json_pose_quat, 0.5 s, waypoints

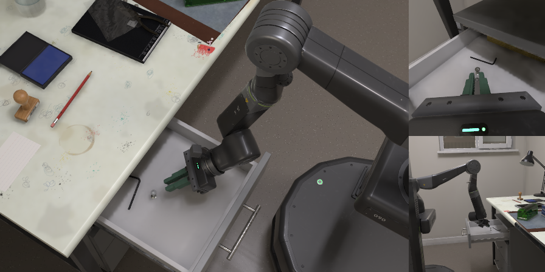R 292 -548 62, 57 -58 -59, -71 -70 -1, 10. Camera 692 -268 1243, -43 -21 -88, -51 86 5
{"arm": {"position": [0.292, -0.548, 0.062], "rotation": [0.173, 0.820, -0.347, 0.420], "gripper": 0.010}}

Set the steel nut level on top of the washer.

{"arm": {"position": [0.317, -0.574, 0.057], "rotation": [0.177, 0.821, -0.345, 0.420], "gripper": 0.007}}
